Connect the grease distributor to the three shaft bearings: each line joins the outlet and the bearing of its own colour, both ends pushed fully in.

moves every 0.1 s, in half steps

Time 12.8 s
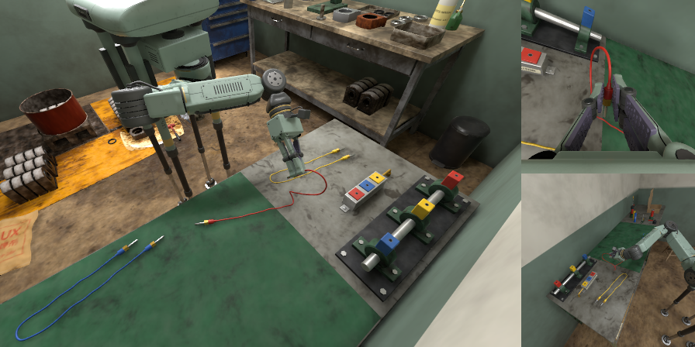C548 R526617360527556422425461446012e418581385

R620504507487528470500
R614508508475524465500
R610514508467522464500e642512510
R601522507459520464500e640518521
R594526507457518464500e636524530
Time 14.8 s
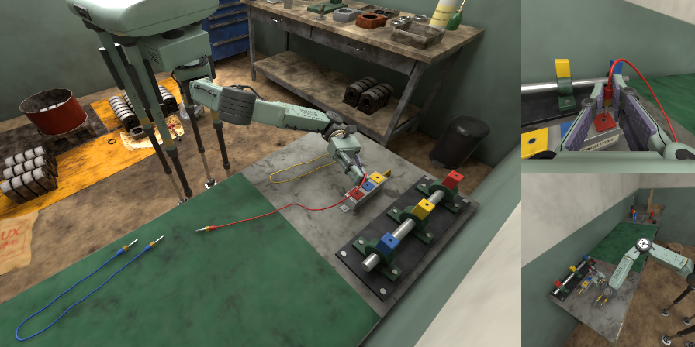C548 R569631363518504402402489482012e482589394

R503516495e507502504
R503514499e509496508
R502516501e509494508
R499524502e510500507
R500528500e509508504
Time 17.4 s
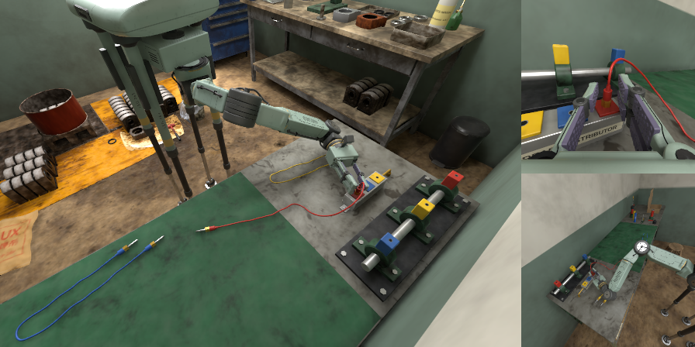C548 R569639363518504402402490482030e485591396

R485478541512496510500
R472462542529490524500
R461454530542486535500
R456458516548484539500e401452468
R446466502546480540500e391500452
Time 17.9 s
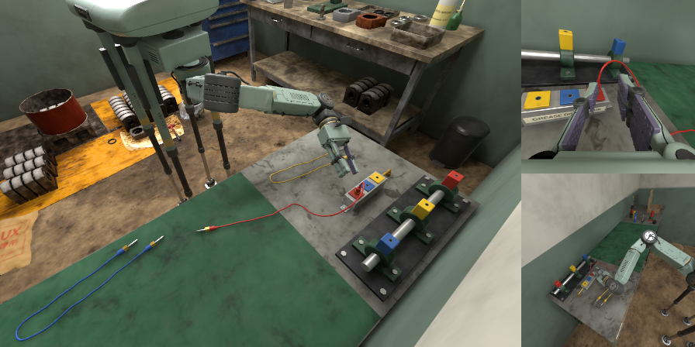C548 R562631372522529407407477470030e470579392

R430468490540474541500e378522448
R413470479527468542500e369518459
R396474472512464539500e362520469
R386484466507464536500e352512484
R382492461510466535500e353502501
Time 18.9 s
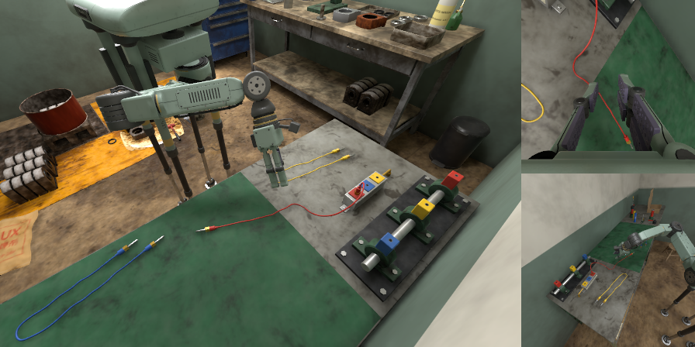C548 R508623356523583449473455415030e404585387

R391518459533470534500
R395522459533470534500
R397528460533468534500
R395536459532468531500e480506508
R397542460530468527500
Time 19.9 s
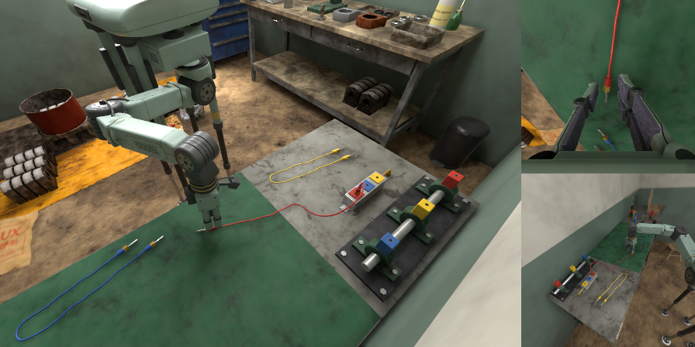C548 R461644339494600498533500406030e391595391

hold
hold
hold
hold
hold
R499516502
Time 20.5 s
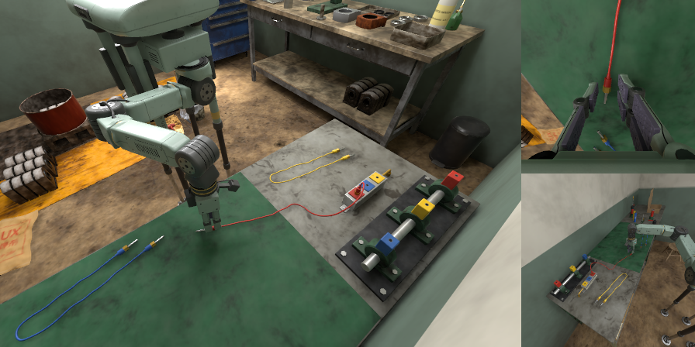C548 R461645339493600498533500406030e391596391

R501530503
R502536501
R500532500
R500524500
R500518500
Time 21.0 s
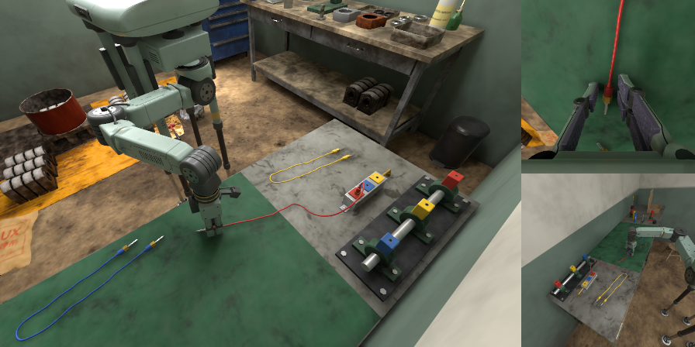C548 R461653339493600498533500406030e390600390

R500510500
hold
hold
R500504500500500500470
hold
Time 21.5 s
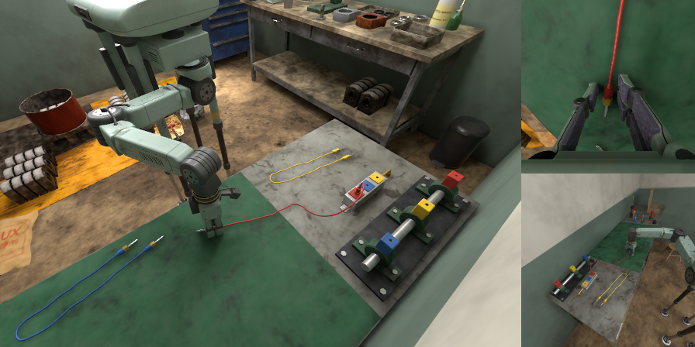C548 R461654339494600497533499406029e389600391

hold
hold
hold
R501504503502500501500
hold
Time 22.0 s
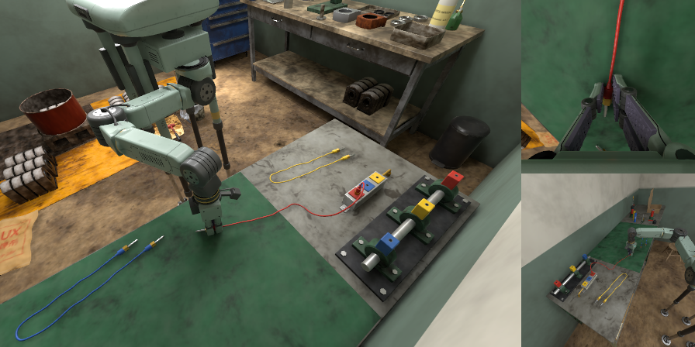C548 R461654339494600497533499406013e390600390

hold
R499500502
R499490502
R500474500
R500458500
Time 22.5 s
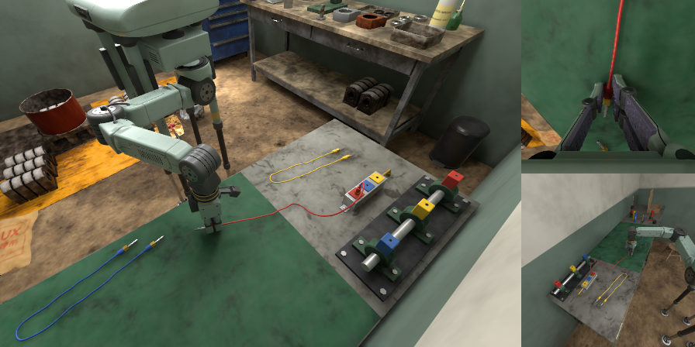C548 R461651339493600498533500406012e390599391

R500454500
R500470500
R500488500
hold
hold
R507478500498502499500
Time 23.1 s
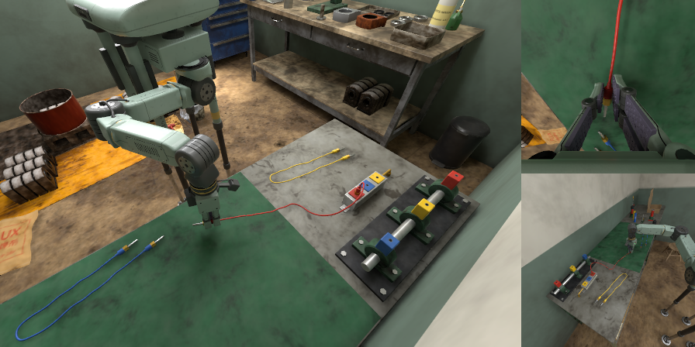C548 R461645339493600498533500406012e390595391

R521456502496502495500
R552436508486502486500
R580426512476504475500
R600432516473504468500
R607442516472504462500
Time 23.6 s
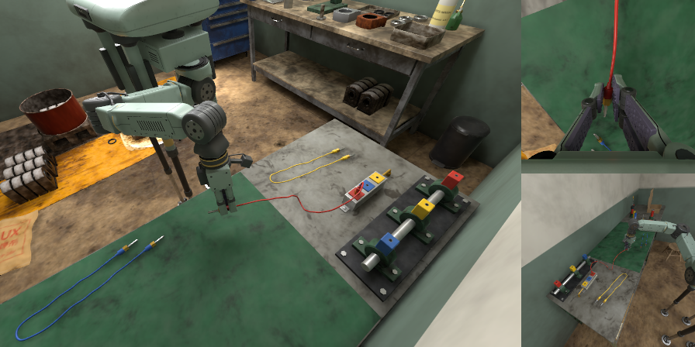C548 R474631341506599485529484406012e392590391

R614452516474502459500
R619456516475502457500
R622460518481500456500e522528481
R620464517485500457500
R624468515487500458500
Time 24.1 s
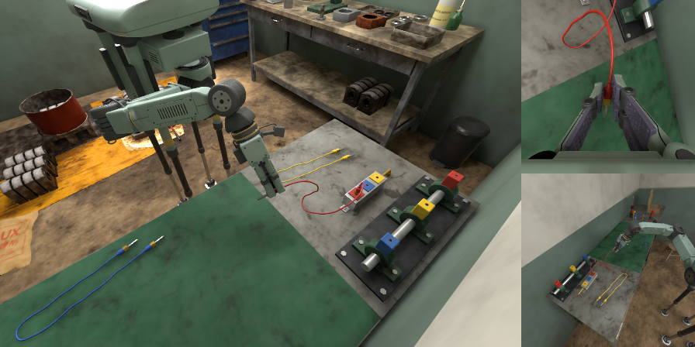C548 R505618346540585465516456412012e398594388

R626470516490498460500
R629474516497496462500
R630476514500496464500
R632478515504496469500
R633478516508494474500
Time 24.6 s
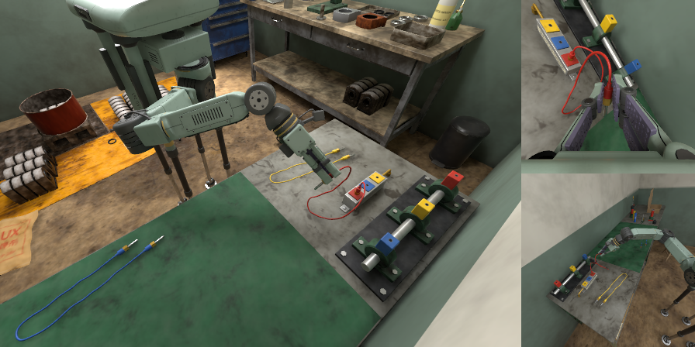C548 R543610351568563464500450413012e415600380

R633480516510494481500
R630482514513496484500
R633484513514494486500
R634488514514494483500
R632494515514494476500
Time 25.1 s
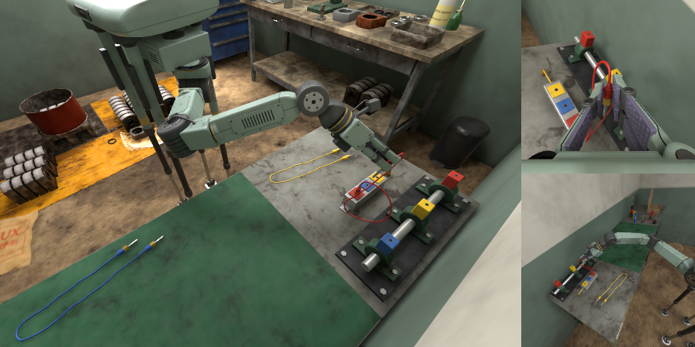C548 R575605355578557475499460408012e445601379

R630496514512494467500
R627500512510492459500
R625504513511492454500
R619510512512490453500
R618516513515488452500
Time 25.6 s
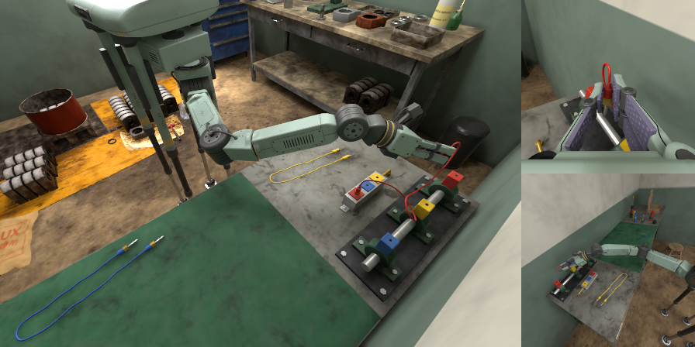C548 R613604360596526489496474403012e470616384

R603526508516490461500
R587536507514492471500
R555540503507496486500
R528536502
R508520498
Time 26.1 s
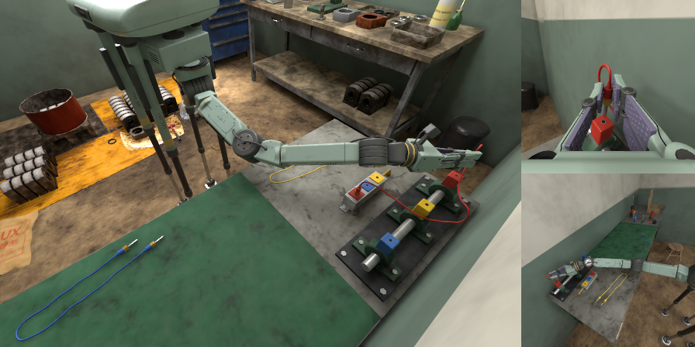C548 R632611362600505497498485401012e489628396

R503508499500500500500
hold
hold
R500502500
R498508499504500498500
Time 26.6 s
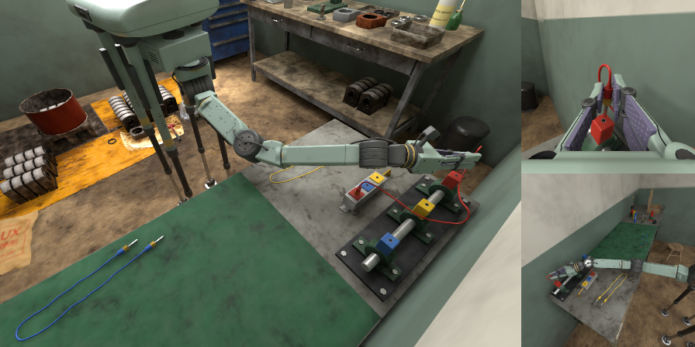C548 R632612362600505497498485401012e489629397

R499514497507500497500
R499514497
R500512500
R500518500
R500524500
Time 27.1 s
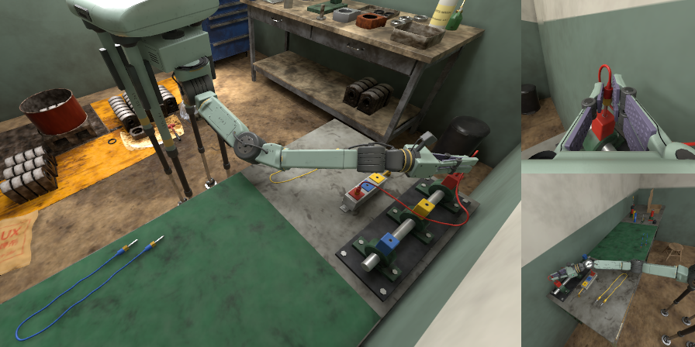C548 R632616361600504497497488401012e489632397

R500528500
R500528500
R503538499501500503500
R503544499501500506500
R500544500502500508500
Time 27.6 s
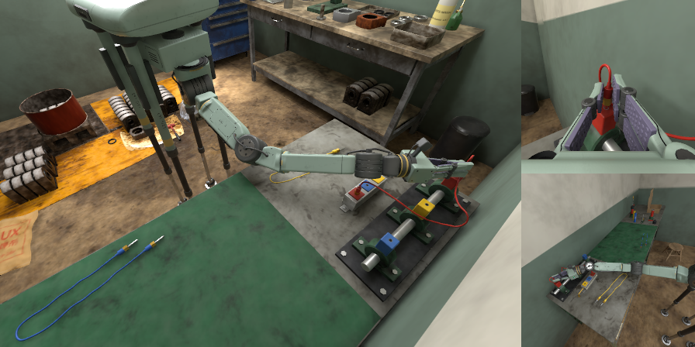C548 R632620361600502496497488401012e489635399

R501550498
R501550498
R500530500
R500512500501498506500
R500496500502498504500
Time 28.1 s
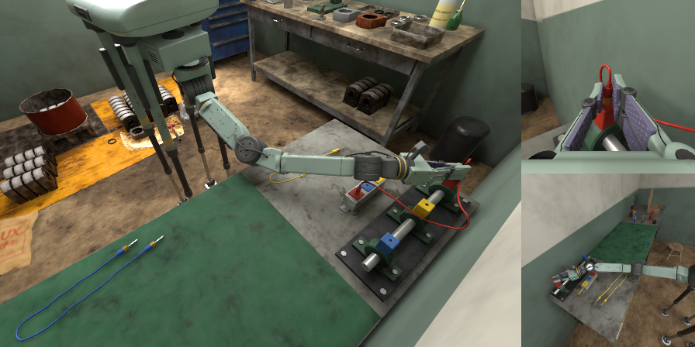C548 R632623361600503496497487401012e490636399

R498494499
hold
hold
R497494501501500498517
hold
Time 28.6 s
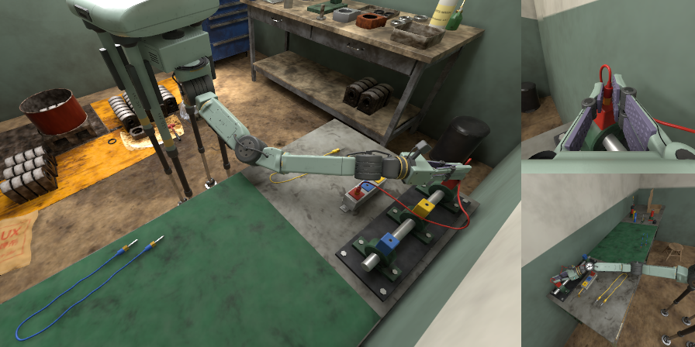C548 R632623361600504497498488401014e489635399

hold
hold
R503500499
hold
R490494501
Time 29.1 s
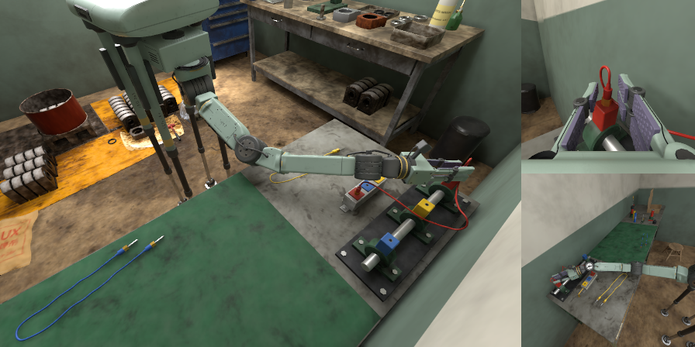C548 R632622361600504497498488401030e489635399

R473488501
R460476500504504505500
R452468500510506514500e442466454
R451462501517508518500e450464462
R451460499519512522500e455460470
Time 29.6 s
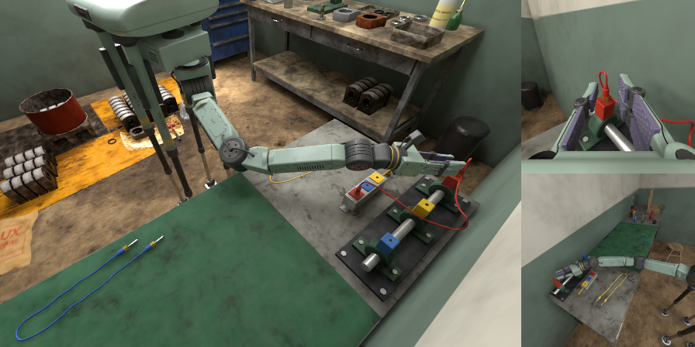C548 R622615361599512493494494400030e477630389

R441458495525518531500e462438470
R427452490531522540500
R414452489533526541500
R408458487533528536500e461410484
R400464484533530529500
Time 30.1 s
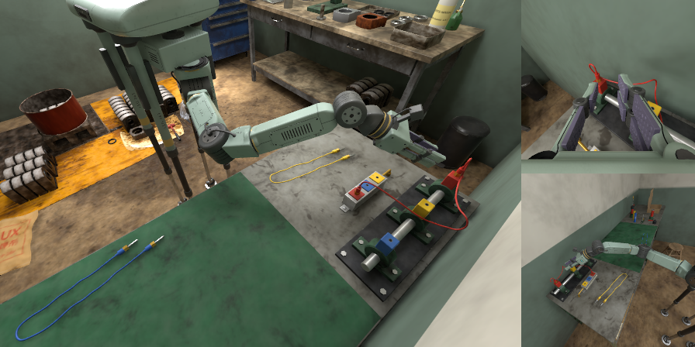C548 R601603359587546480471515406030e466610383

R391468483533530522500
R385474482531530511500
R381480481527530503500
R377486479526532500500
R375490479526530500500
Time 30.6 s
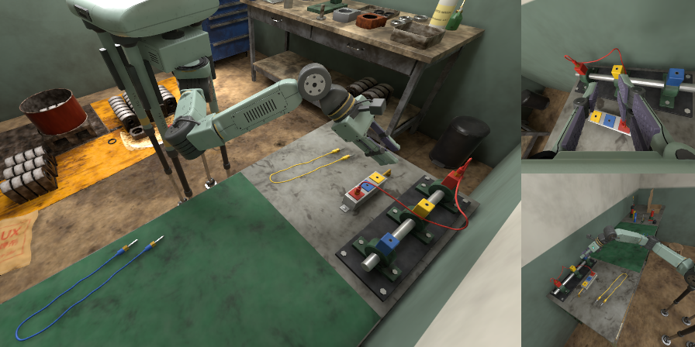C548 R573597354576559471446532422030e445603378

R377494479525528502500
R377498479524528507500
R376500478526528508500
R376502478527526510500
R377506479527526510500
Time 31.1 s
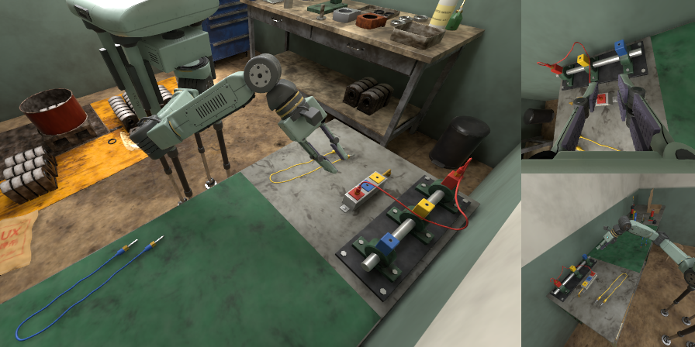C548 R540596348564568466426544449030e422602379

R376510478527526513500
R374512477527526513500e443498513
R376514478527526513500
R376518478527526513500
R377520476528526516500
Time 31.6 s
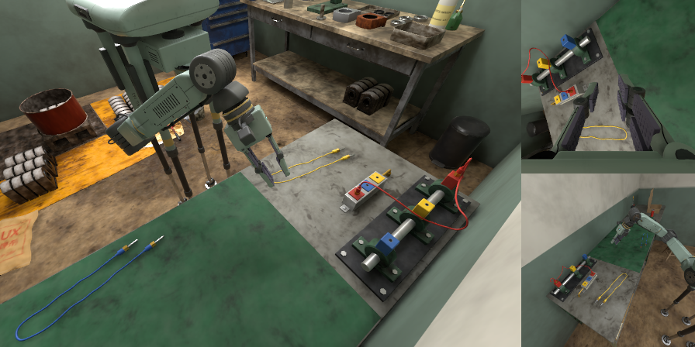C548 R503600341546584470411542483030e405601383

R381524477526526515500
R378528477526526515500e440468532
R378530477526526515500e437452540
R378530477523526515500e442450544
R380536476523528515500e454466537
